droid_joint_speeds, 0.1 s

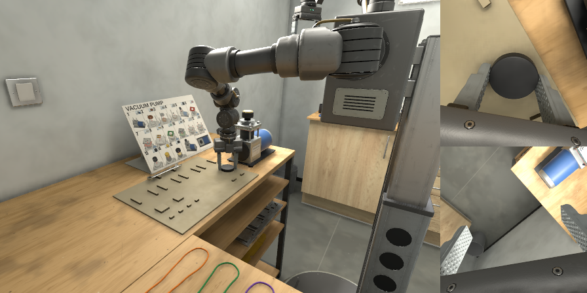R joints 169 38 -125 120 -83 60 -172, 338 -302 532, 0 0 -100, 53 85 1, 110. L joints 86 10 -118 92 -62 -5 -55, 487 96 20, 0 0 -100, -74 -67 0, 55. Torso joints 823. Base. Camera -8 886 444, 53 -78 -34, -83 -56 0

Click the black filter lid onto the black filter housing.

[0.00, 0.00, 0.00, 0.00, 0.00, 0.00, 0.00, 0.00, 0.08, 0.02, 0.04, 0.08, -0.05, 0.04, 0.05, 0.58, 0.001, 0.000, 0.000, 0.00]
